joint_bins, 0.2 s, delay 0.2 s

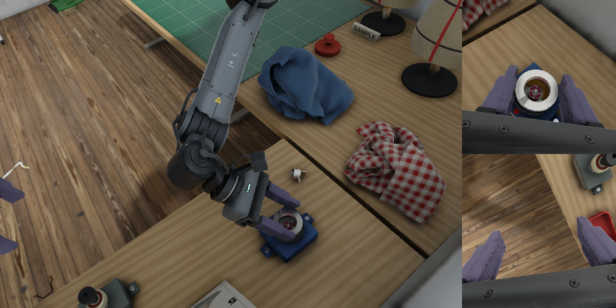R joints 80 13 -101 71 -63 2 -141, 535 -8 955, -1 23 -97, 95 31 7, 94. L joints 26 39 -62 74 37 -85 -95, 516 470 860, 23 77 -59, 96 -29 0, 55. Torso joints 538. Base. Camera 772 414 1408, -60 -7 -79, 1 100 -10

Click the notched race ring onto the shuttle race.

128 128 128 128 128 128 128 255 128 128 128 128 128 128 128 115 128 128 128 128
